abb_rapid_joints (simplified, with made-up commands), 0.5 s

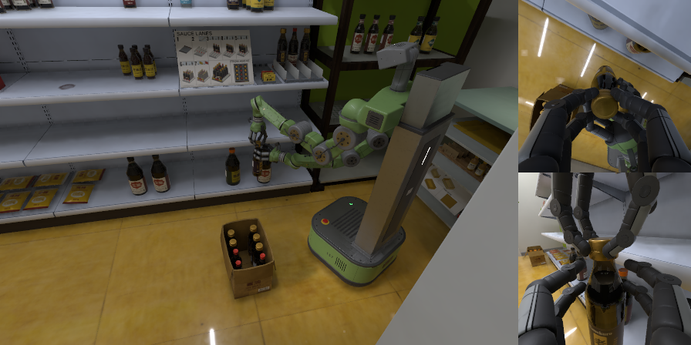R joints -47 23 6 57 74 27 3, 639 259 556, 91 41 0, 41 -91 0, 56, tips 19 -36 146, 18 36 147, -18 37 147, -18 -37 147. L joints 6 35 57 14 52 -137 135, 643 262 606, -1 0 -100, -1 -100 0, 15, tips 19 15 145, 18 -16 145, -18 -15 145, -18 16 145. Torso joints 313. Base. Camera -497 1189 1489, 61 -51 -60, -62 -78 3
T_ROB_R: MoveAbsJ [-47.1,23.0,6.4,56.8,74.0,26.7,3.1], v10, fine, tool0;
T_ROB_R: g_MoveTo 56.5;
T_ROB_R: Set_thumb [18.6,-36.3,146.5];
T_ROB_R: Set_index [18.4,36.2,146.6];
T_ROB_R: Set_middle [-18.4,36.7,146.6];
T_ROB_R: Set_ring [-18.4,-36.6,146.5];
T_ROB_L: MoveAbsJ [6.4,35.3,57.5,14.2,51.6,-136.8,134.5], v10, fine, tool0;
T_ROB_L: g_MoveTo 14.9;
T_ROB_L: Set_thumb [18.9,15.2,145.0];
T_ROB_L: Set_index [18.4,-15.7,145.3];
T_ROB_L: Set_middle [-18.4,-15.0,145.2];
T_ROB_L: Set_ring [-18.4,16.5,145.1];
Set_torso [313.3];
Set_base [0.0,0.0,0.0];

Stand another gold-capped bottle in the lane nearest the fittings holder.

T_ROB_R: MoveAbsJ [-47.1,22.9,6.4,56.9,74.0,26.7,3.1], v10, fine, tool0;
T_ROB_R: g_MoveTo 23.5;
T_ROB_R: Set_thumb [18.6,-21.2,146.6];
T_ROB_R: Set_index [18.4,20.5,146.7];
T_ROB_R: Set_middle [-18.4,33.3,146.6];
T_ROB_R: Set_ring [-18.4,-32.0,146.6];
T_ROB_L: MoveAbsJ [6.4,35.4,57.9,13.9,51.9,-137.2,134.8], v10, fine, tool0;
T_ROB_L: g_MoveTo 0.0;
T_ROB_L: Set_thumb [16.1,-14.2,128.7];
T_ROB_L: Set_index [23.4,28.3,113.3];
T_ROB_L: Set_middle [-13.4,27.0,115.2];
T_ROB_L: Set_ring [-13.4,-26.5,116.1];
